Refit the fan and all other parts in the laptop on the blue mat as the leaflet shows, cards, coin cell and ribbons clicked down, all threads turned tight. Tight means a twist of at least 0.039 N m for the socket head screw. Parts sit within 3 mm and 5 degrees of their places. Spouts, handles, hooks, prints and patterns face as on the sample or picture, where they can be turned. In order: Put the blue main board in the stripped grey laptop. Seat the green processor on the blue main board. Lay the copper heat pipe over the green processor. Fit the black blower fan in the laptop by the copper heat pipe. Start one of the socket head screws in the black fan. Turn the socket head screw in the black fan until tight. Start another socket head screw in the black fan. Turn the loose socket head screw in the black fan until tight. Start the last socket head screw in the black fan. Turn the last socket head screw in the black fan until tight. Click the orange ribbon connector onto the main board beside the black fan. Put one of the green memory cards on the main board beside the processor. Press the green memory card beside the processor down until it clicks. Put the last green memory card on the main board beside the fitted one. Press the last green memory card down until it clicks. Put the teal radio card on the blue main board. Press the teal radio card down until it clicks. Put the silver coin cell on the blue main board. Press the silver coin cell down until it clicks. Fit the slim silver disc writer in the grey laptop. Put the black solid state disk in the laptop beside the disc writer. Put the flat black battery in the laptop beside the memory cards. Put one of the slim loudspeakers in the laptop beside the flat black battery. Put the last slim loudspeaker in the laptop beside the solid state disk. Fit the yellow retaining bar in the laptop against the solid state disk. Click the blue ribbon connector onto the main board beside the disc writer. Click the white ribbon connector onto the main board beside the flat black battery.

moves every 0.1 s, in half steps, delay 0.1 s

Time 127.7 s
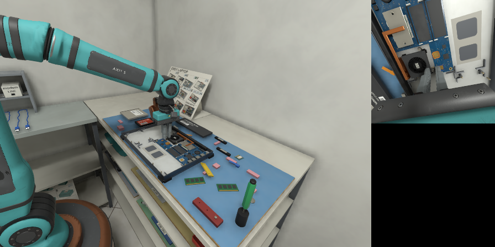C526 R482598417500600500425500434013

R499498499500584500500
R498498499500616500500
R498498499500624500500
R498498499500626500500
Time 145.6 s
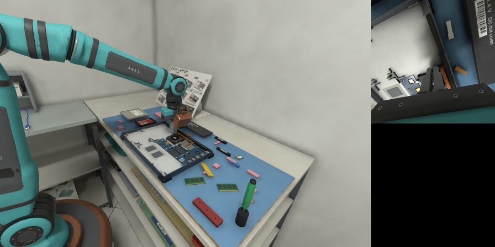C526 R489597429500600501590500543005

R499500497499626502500
R498500498500626502500
R498500498500626500500
R499500498500604500500
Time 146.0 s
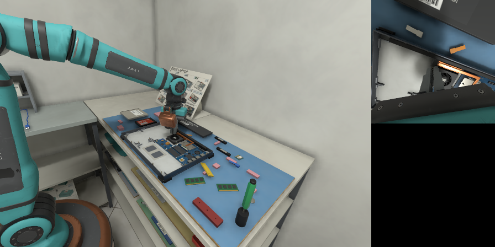C526 R489597429500600500589500454005

R499500498500562500500
hold
hold
hold
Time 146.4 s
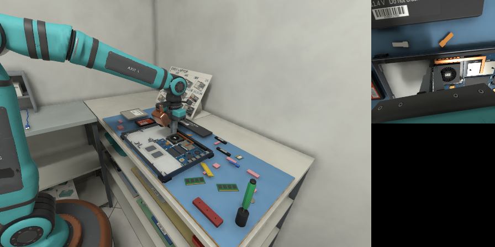C526 R489597429500600500574500432005

R499498499500456500510
R499496499500410500508
R499498498500380500500
R499496498500376500500
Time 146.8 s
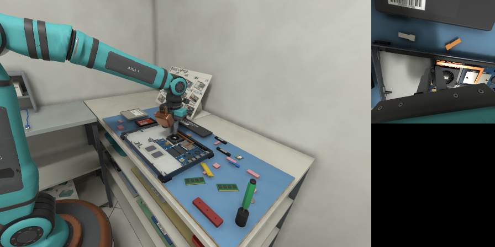C526 R489597428500600500596500472013

R498498499500376500500
R498496500500374500500
R498498500500374500500
R500498500501374498500
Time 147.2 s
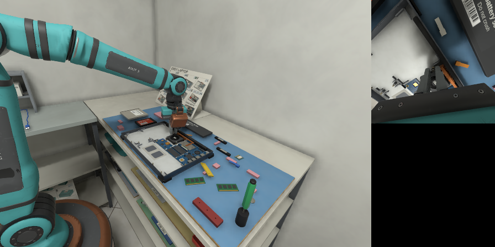C526 R489597429499600500591501541013

R498498499501376498500
R499496499500376500500
R499496498500376500500
R499498498500374500500
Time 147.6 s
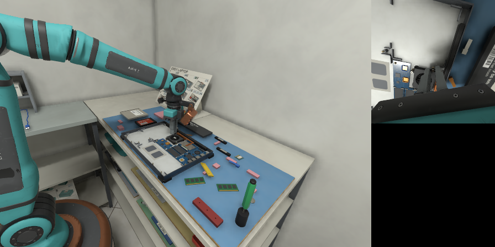C526 R489597429500600500533501595013

R498498499502374500500
R498498498502374500500
R498498500500376500500
R500498500500376500500
